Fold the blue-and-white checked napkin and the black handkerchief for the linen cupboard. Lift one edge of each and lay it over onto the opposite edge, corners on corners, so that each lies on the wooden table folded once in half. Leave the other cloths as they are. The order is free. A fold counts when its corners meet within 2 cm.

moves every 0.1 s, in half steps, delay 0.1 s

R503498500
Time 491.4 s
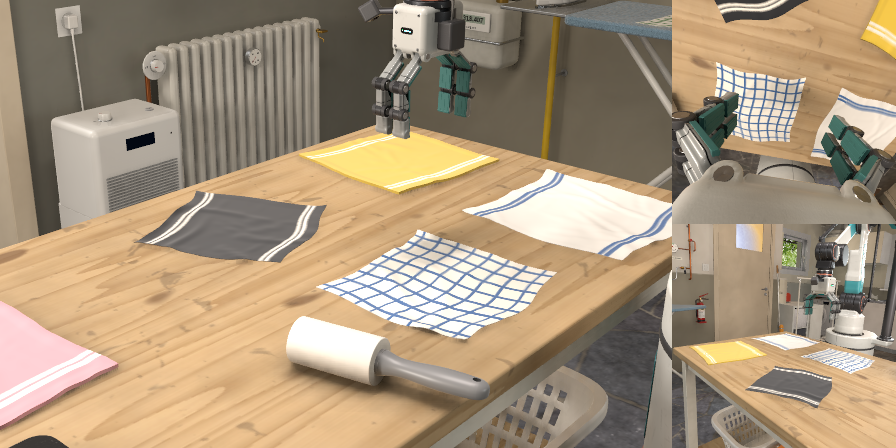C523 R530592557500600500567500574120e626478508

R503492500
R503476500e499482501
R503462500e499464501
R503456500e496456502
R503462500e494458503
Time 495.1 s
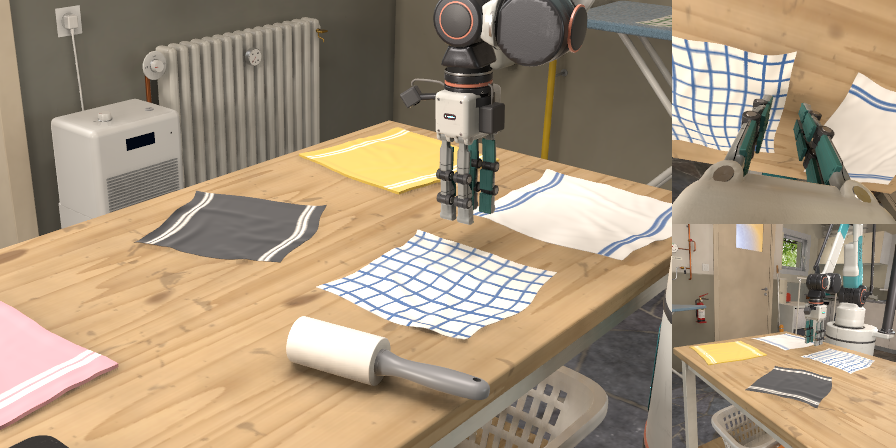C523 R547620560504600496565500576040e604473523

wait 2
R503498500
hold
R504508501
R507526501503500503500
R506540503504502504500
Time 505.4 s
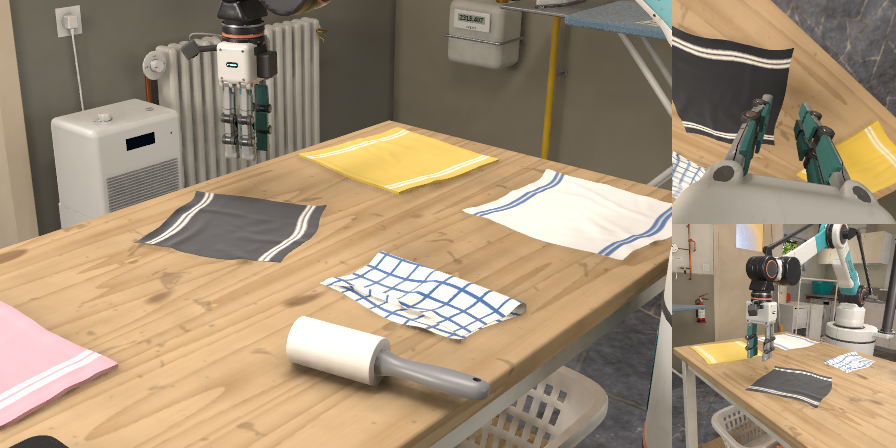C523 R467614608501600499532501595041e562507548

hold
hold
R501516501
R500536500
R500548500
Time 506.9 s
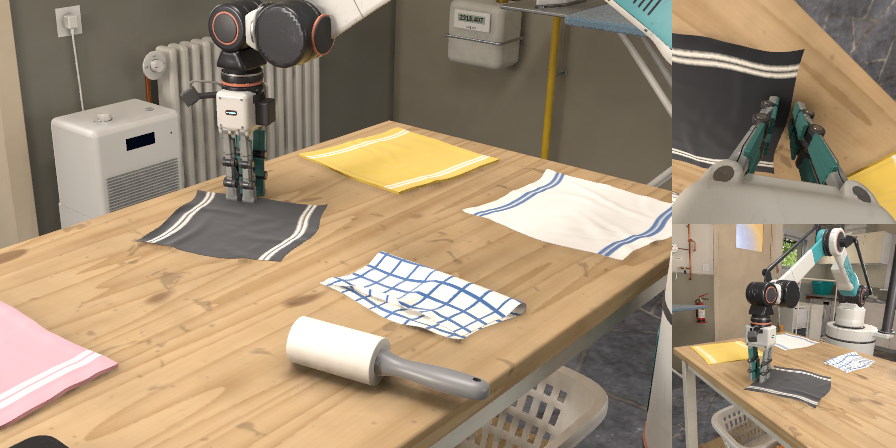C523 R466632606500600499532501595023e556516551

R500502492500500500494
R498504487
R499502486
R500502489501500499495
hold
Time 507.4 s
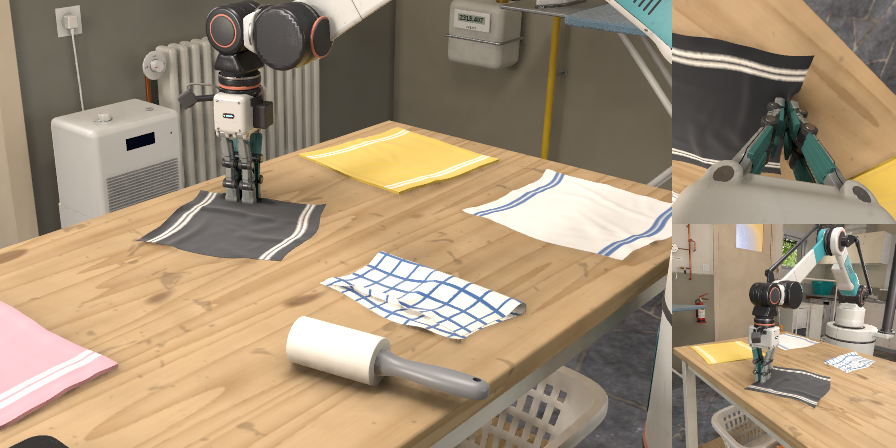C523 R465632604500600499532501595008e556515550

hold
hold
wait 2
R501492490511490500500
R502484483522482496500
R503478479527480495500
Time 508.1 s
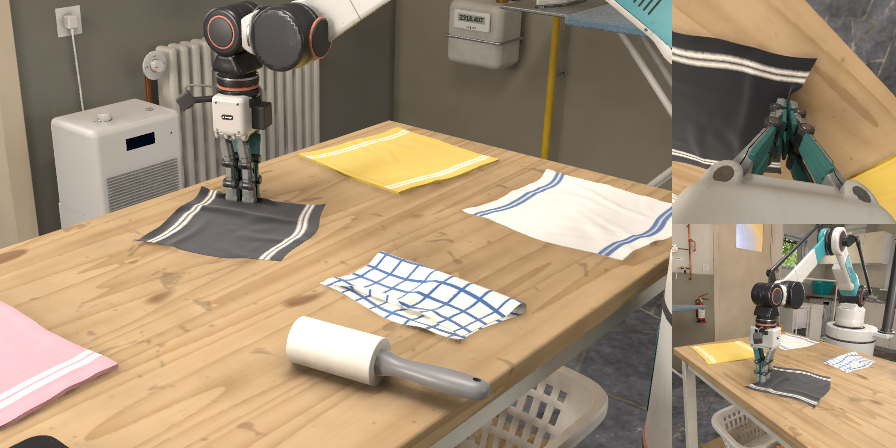C523 R465632603500600501532499595002e556514548

R505478480528480496500
R505482480528478496500
R505486480528478496500
R505488480527478498500
R506492479527478500490
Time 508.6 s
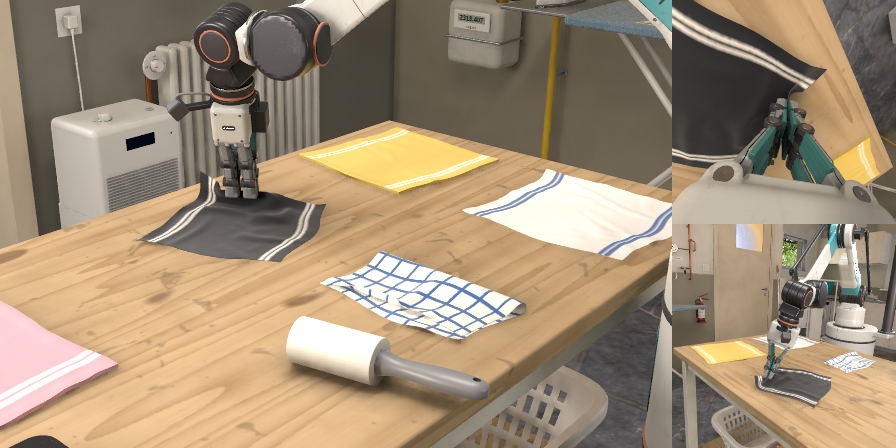C523 R465628597501596529509471595002e557507538

R506494479527478500500
R506494479526478502500
R506496476524476503500
R507498474523476502500
R504498466523484502500
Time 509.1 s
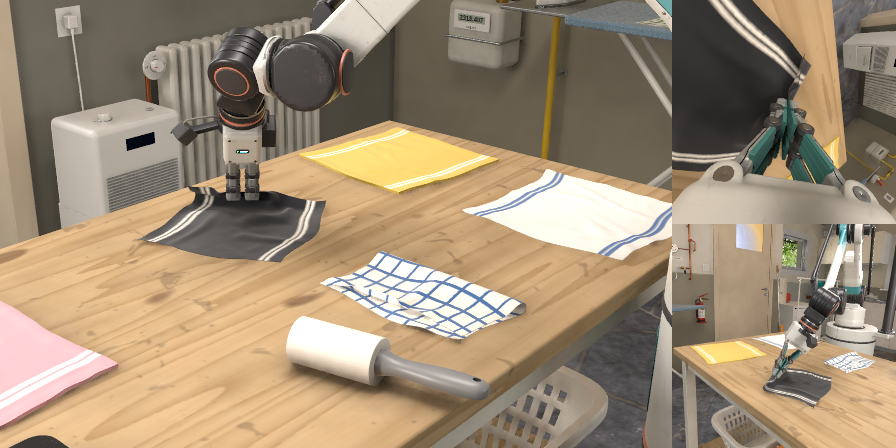C523 R466627591493586550492450586002e558502530

R501498460521498503500
R498498458514516502500
R494498462504530498500
R492500465500534497500
R489498465499536499500
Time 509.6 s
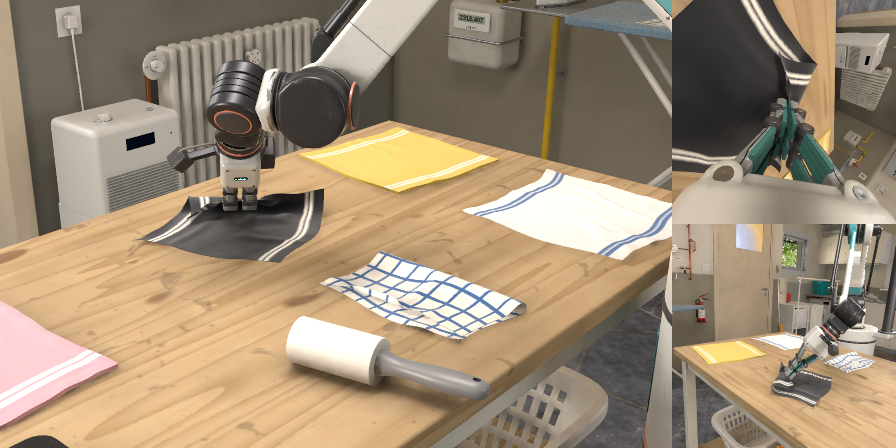C523 R466627580494577564494436576002e554504522

R486496460500534500500
R483496460501530499500
R489498474501518499500
hold
hold
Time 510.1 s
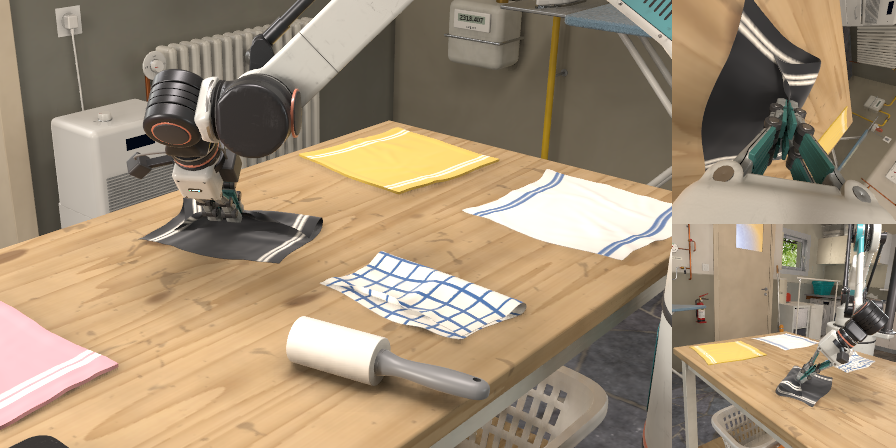C523 R461628570513576564514435575002e547511517

R504496501499500501500
hold
hold
R488496483497512503500
R475494466492522506500
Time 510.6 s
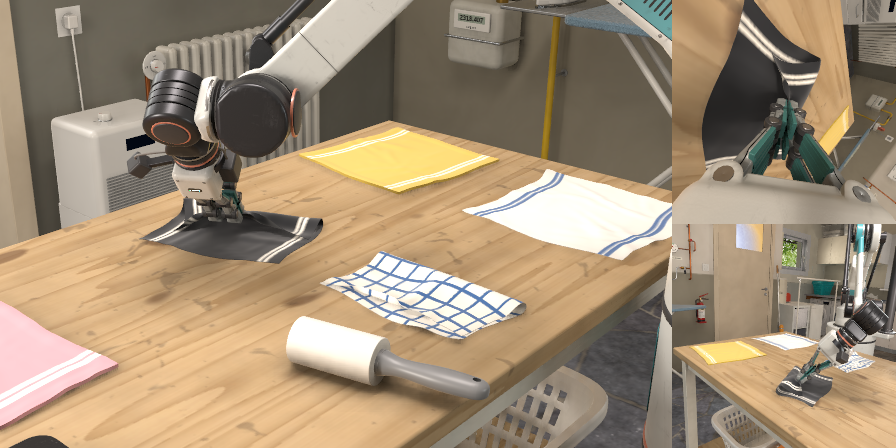C523 R462628571512577563514436575002e547511517

R467498456490516507500
R466502457490508507500
R472504466493504505500
R481504477494502503500
R491502489
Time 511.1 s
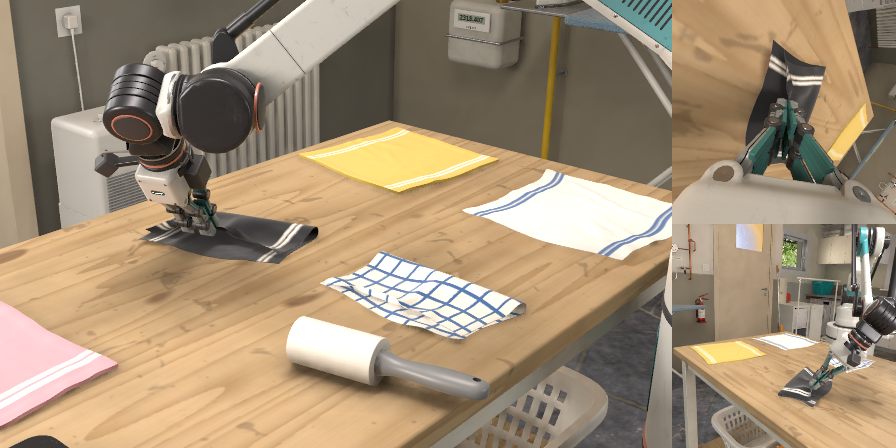C523 R453628561516581556527442577002e543516515

R500498497
hold
hold
hold
hold
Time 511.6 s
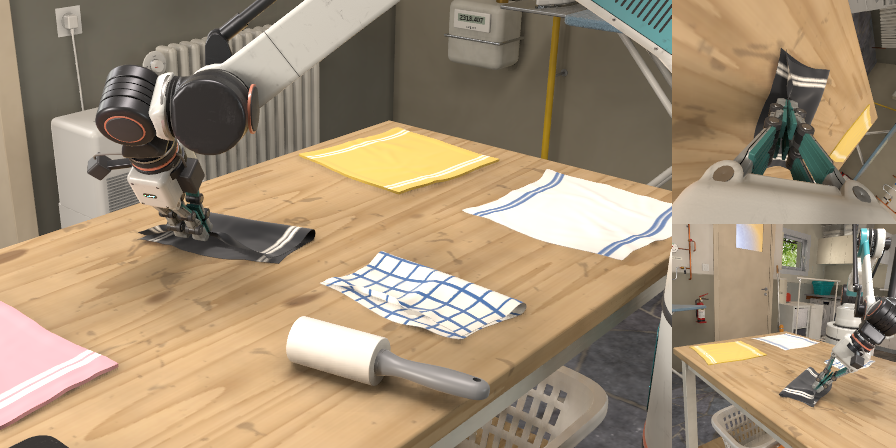C523 R451629559516583554528444578002e543517514

hold
hold
R503496500500500500518
hold
hold
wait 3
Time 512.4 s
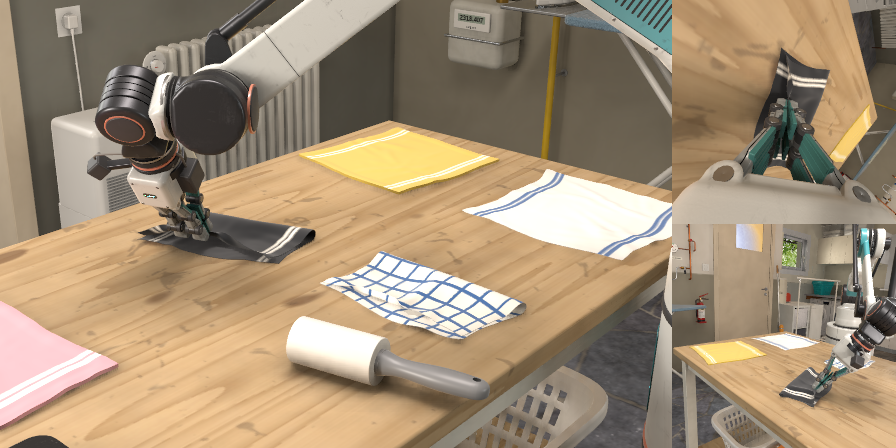C523 R451629559516583554527444578002e543517514

hold
hold
hold
hold
R501484490492500503503
R496472480482500505504
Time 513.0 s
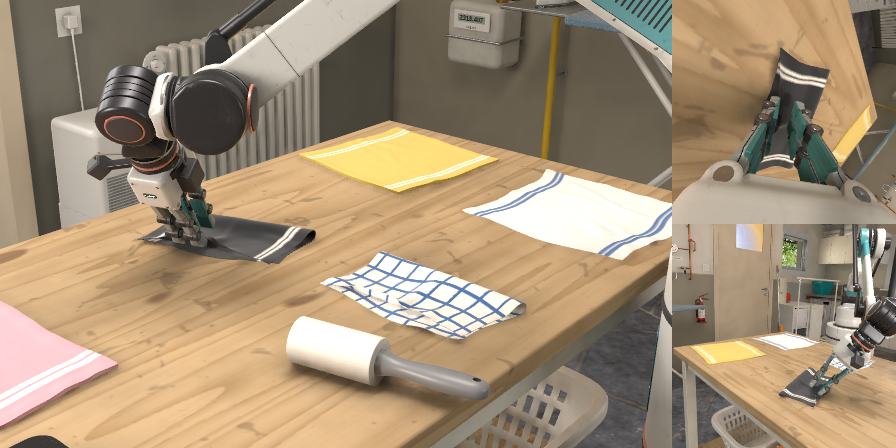C523 R451629558515583554528444578020e543517514

R496464475478500507500
R496458472476500508537
R500440470475500507500
R506424470473498508540
R514412473472500510540
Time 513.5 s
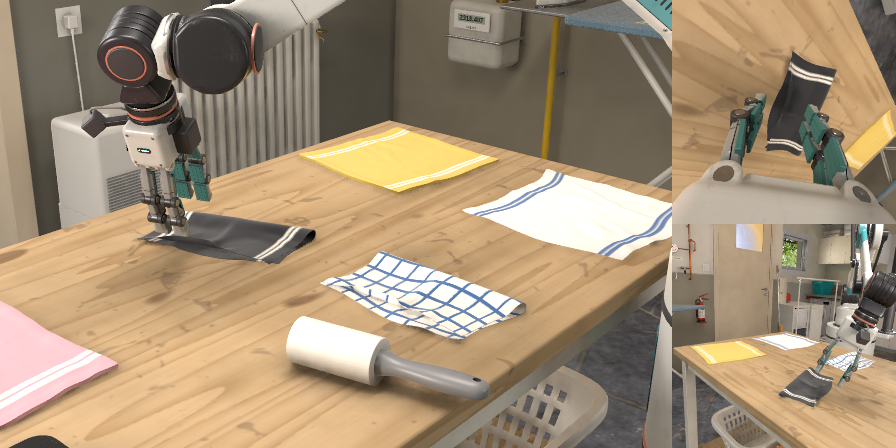C523 R450616551510594534530465589067e550508515

R523410475471500508540
R519424479475500507534
R514442485482500505500
R508468491
R506488497
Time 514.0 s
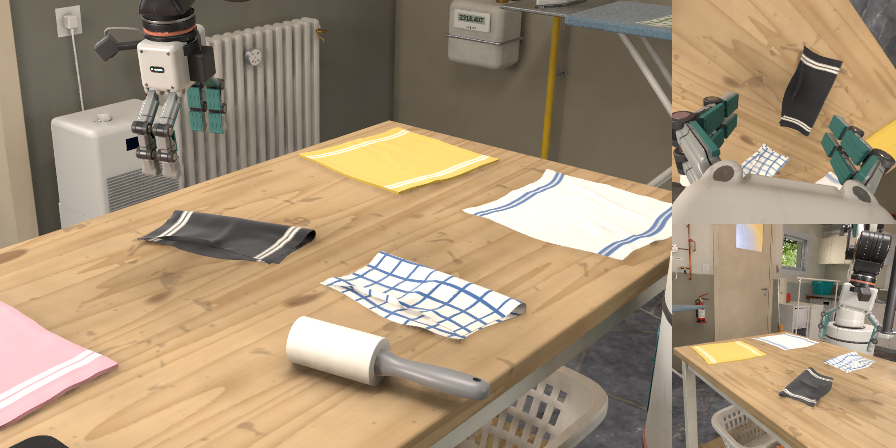C523 R454597545504599513532486594120e562494517

hold
hold
hold
hold
hold
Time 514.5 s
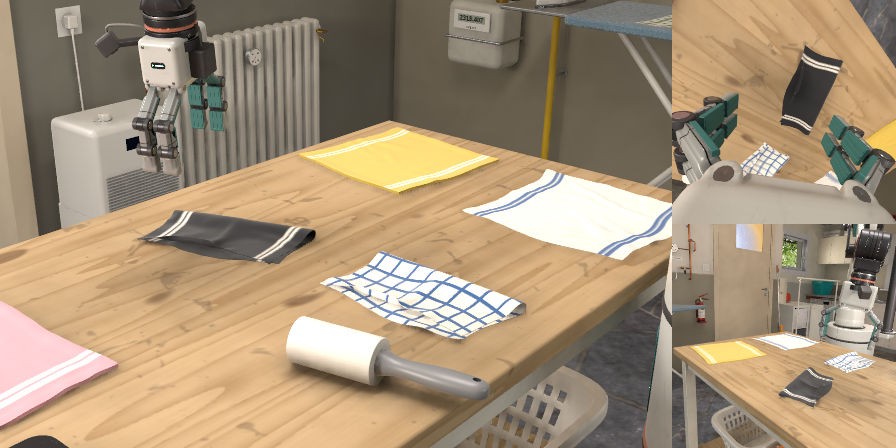C523 R454597545504599513532486594120e563494517

hold
hold
hold
hold
hold
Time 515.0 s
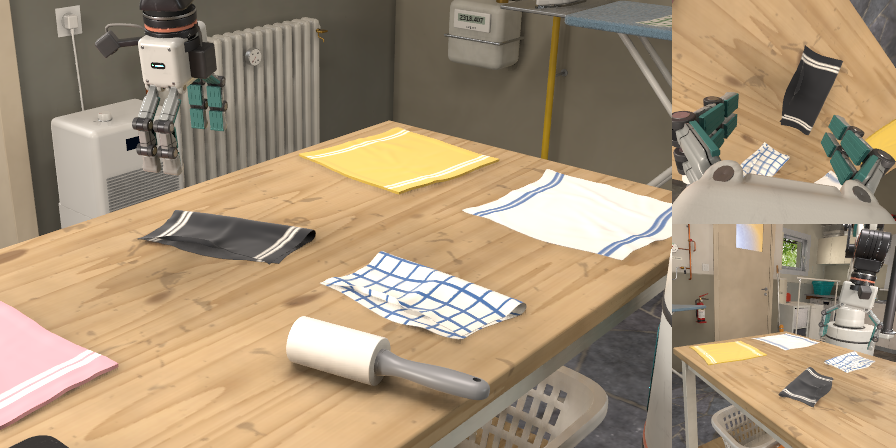C523 R454597545504599513532486594120e563494517

done
